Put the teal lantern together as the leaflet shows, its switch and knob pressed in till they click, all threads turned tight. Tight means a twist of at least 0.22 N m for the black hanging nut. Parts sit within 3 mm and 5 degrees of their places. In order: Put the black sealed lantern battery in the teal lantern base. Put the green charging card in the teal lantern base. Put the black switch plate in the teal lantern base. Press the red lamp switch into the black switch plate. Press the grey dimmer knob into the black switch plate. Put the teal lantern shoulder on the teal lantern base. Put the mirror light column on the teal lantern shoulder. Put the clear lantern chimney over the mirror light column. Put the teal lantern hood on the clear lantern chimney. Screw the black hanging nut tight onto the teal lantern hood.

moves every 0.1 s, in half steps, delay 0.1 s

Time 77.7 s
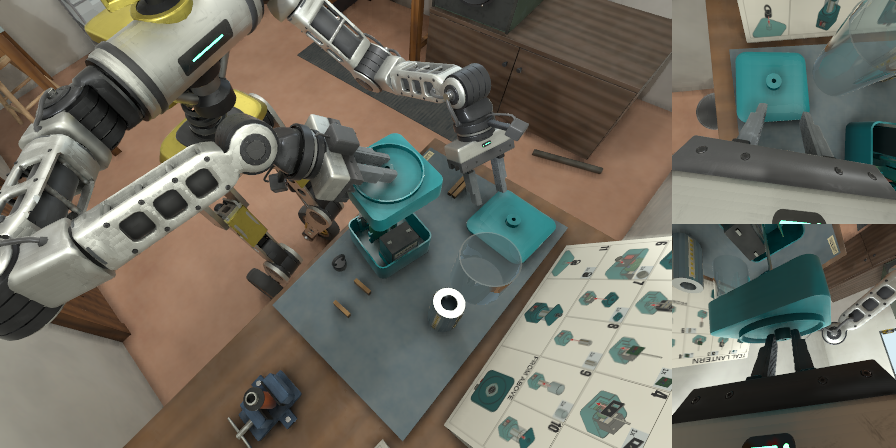C561 R510607328576562521473500596021e408573276 L559655342525582448410500456047e508638425

R498508499
R500508500
R500508500
hold
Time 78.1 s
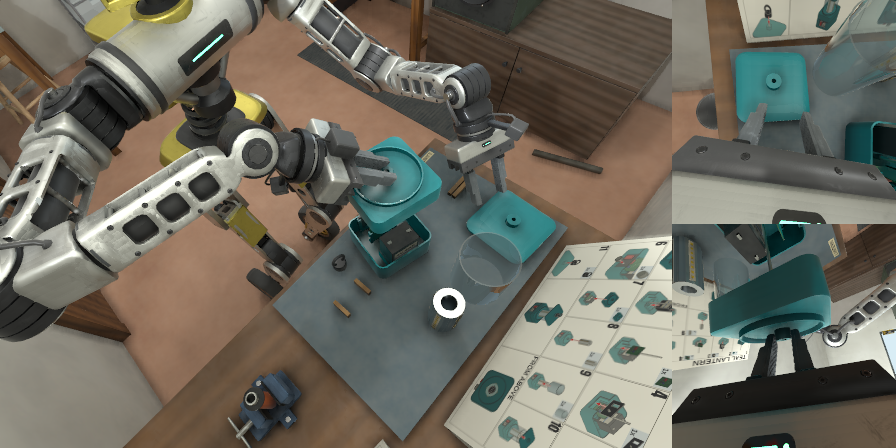C561 R509609328576562522473500596021e408574276 L559655342525582448410500456047e508638425

R500502500
hold
hold
R500498500
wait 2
R501498498
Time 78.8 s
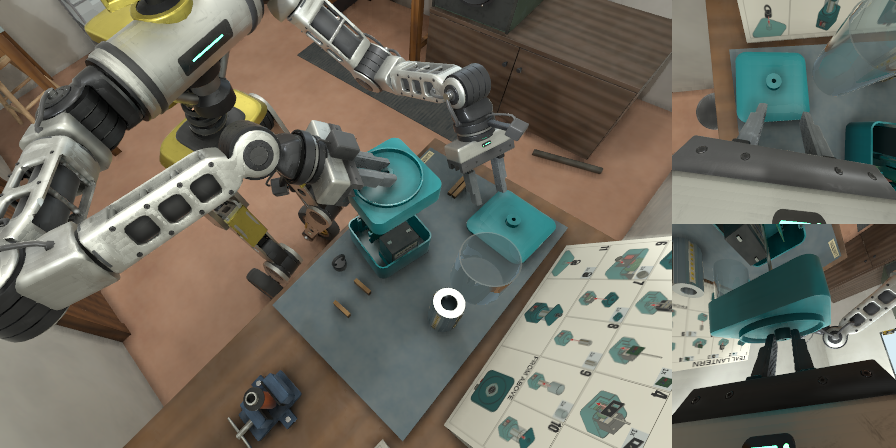C561 R509609328576562521473500596021e408574276 L559655342525582448410500456047e508638425

hold
R500498500
hold
hold
R500508500
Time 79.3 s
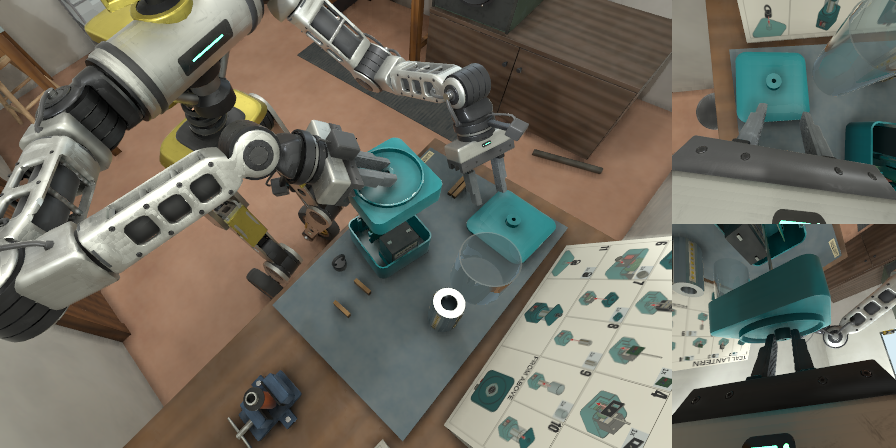C561 R510609328576562521473500596021e408574276 L559655342525582448410500456047e508638425

R500520500
R500538500
R500552500
R498562499
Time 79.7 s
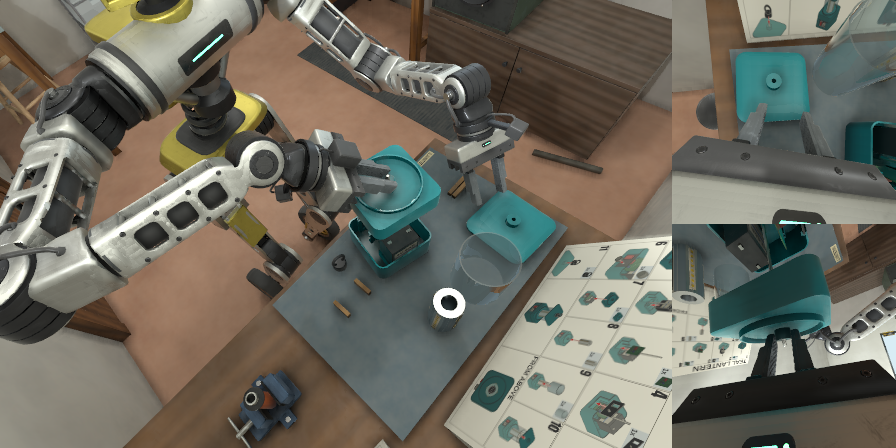C561 R510618328576562521473500596021e409579275 L559655342525582448410500456047e508638425

R497568501e504532500
R500572500
R500570500
R500566500
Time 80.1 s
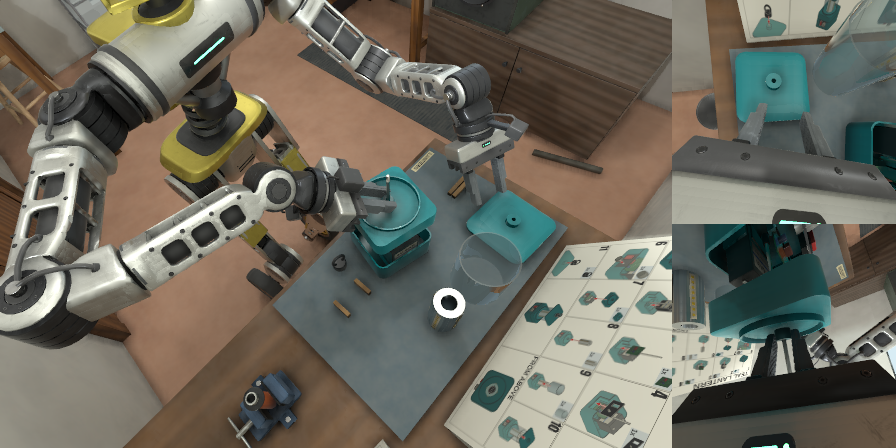C561 R510634328576562521473500596021e409587275 L559654342525582448410500456047e508639425

R499558502
R499544502
R500532500e503516504
R500520500e502504501
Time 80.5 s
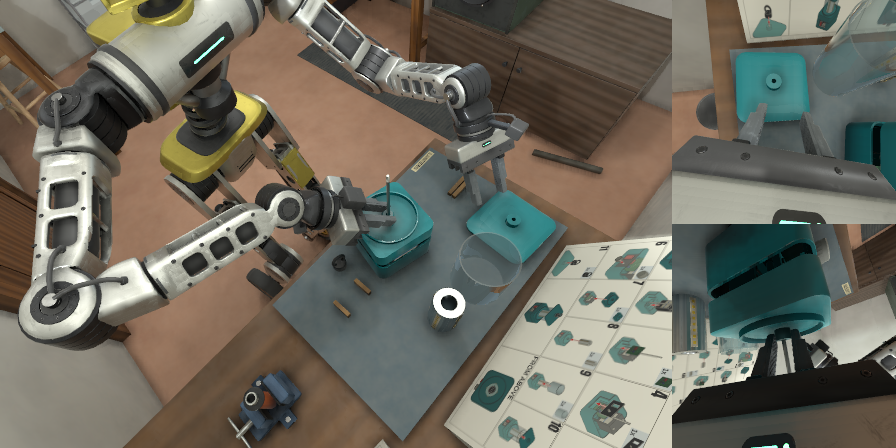C561 R510643328576562522473500596021e410594276 L559654342525582448410500456047e508639425

R498512499e498502499
R498506499e497508501
R500502500e499506502
R500502500
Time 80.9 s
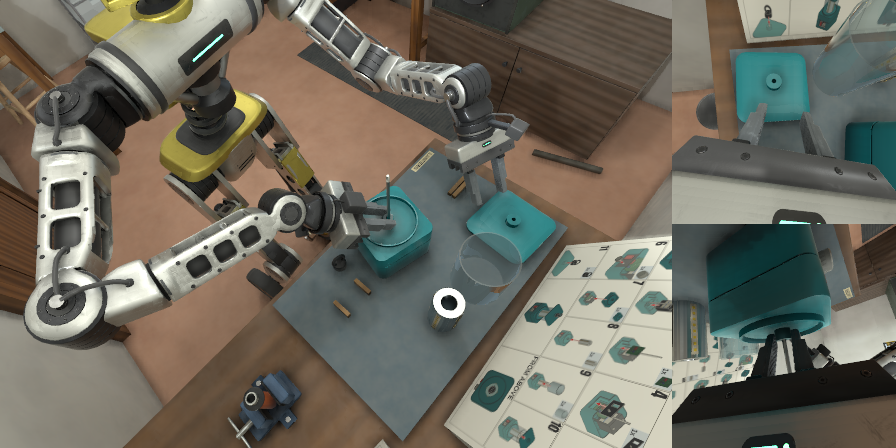C561 R509644328576562521473500596021e410595276 L559654342525582448410500456047e508638425

hold
hold
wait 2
R500500500500500500511
hold
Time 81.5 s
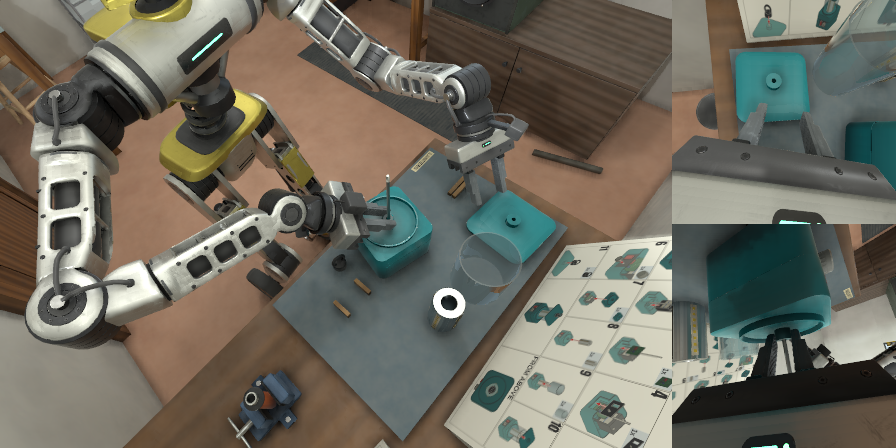C561 R510645328576562522473500596031e410595276 L559655342525582448410500456047e508638425

hold
hold
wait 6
R496498500
R492494498
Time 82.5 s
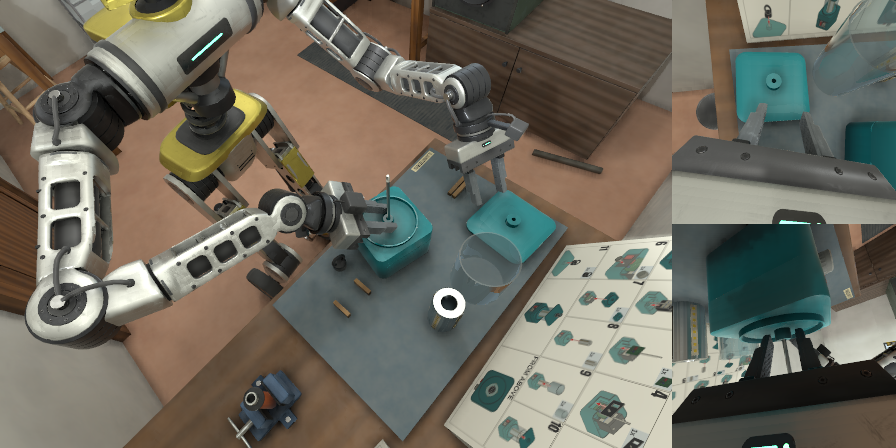C561 R509644328576562521473500596032e410595276 L559655342525582448410500456047e508638425

R487488495
R480484494500500500503
R477482483502502501500
R479480471502504501519
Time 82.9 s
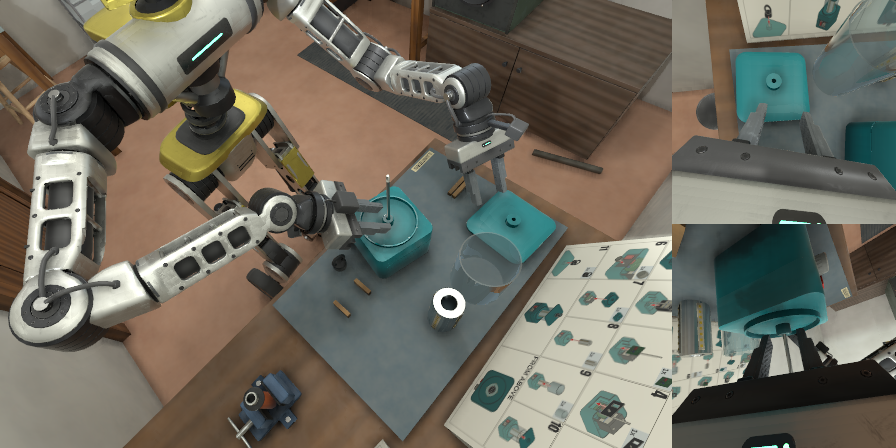C561 R505641326576562521473500596035e405593275 L559655342525582448410500456047e508638425

R490480447499508502500e470470493
R503482427498512504519
R520484411500514504500
R537488404500516504503
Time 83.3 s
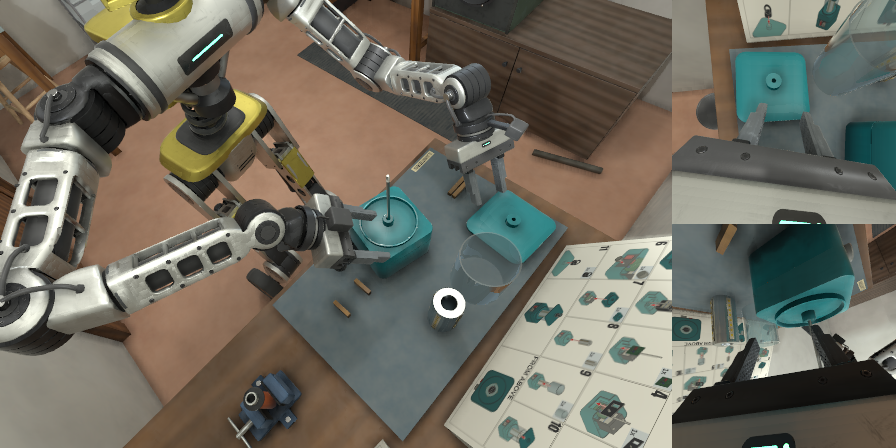C561 R506637311576563515481499598073e400587274 L559655342525582448410500456047e508638425

R552502406500518504500e530486503
R563516416500518504500e549496506
R562530431498516504500e558504510
R556540446498512504500e552512512
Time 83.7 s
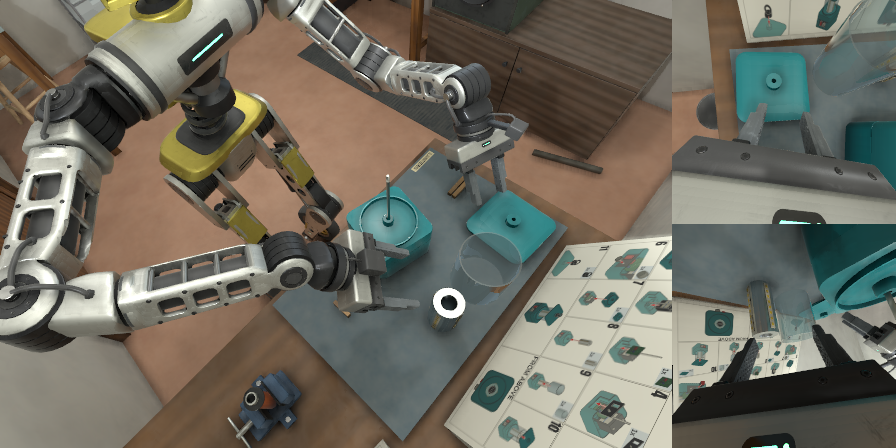C561 R518640292575566505494499600076e409586275 L559655342525582448410500456047e508639425

R542536463499508502500
R526526480499506502500
R511512492
R503504499
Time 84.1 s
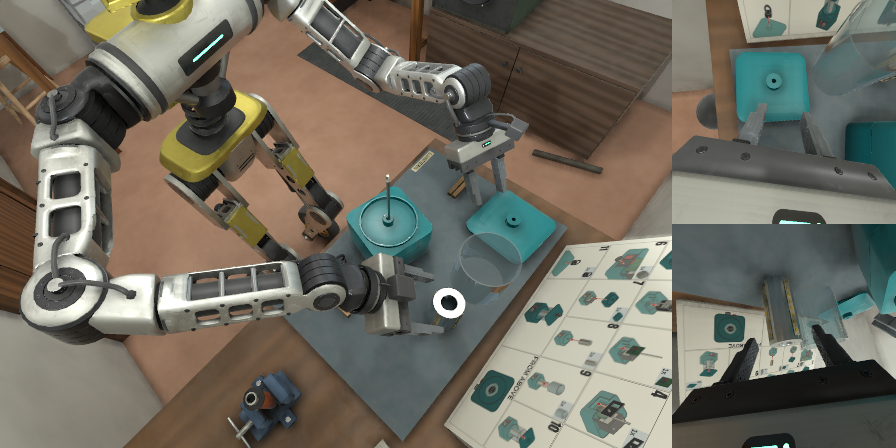C561 R525646287574567501499500600076e416588277 L559655342525582448410500456047e508639425

hold
hold
R506504501
R511508501
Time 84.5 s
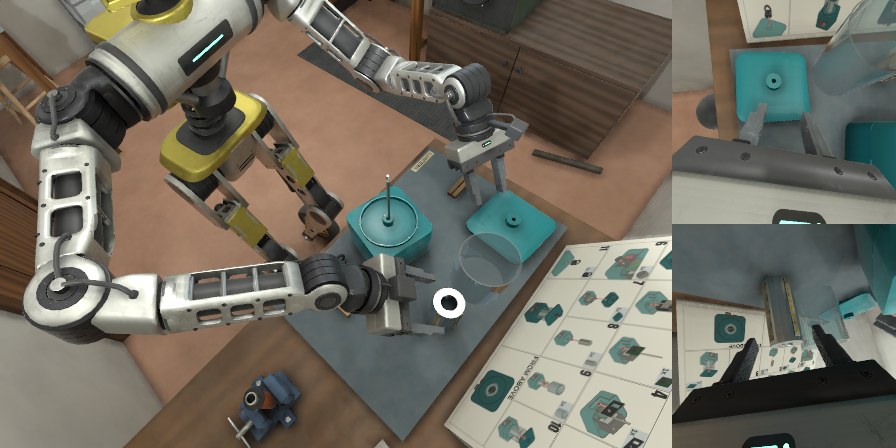C561 R526646287574567501499500600076e416589277 L559655342525582448410500456047e508639425

R522518501500498500500
R531526501
R534528500
R530526500498500499500
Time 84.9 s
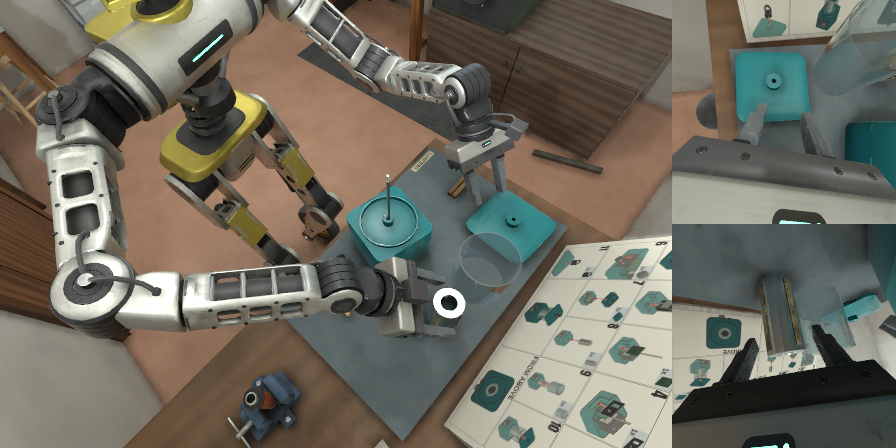C561 R532651287574567502498500600076e423592280 L559655342525582448410500456047e508639425

R520518501
R511508501
R504504500
hold
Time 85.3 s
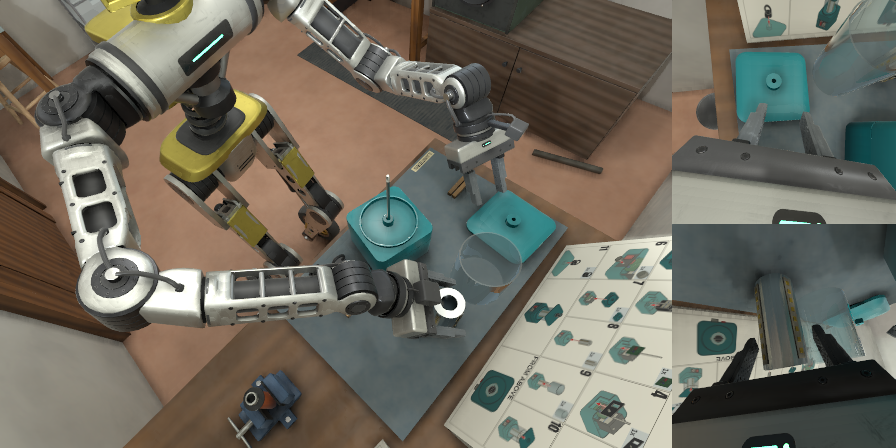C561 R534654287574567502498500600076e426594282 L559655342525582448410500456047e508639425

hold
hold
R500498500500500500460
R501498498500500500460
R501500498500500500460
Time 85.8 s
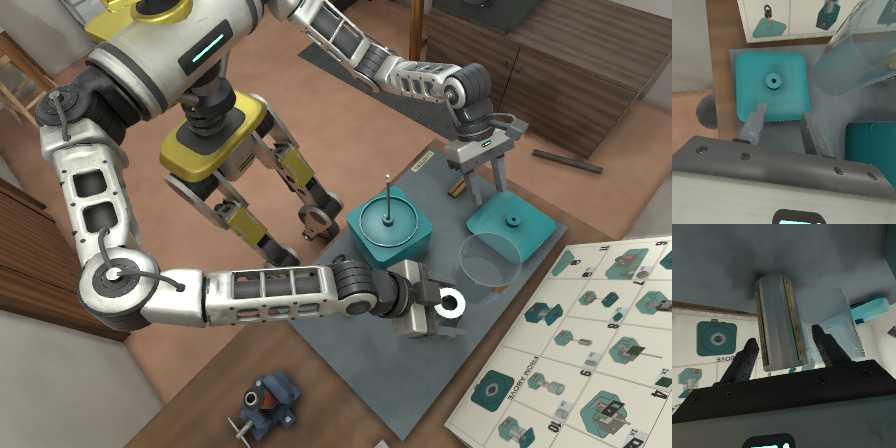C561 R535654287574567502498500600048e426594282 L559655342525582448410500456047e508639425

R500500500500500500490
R499500502500500500490
R499500502500500500490
hold
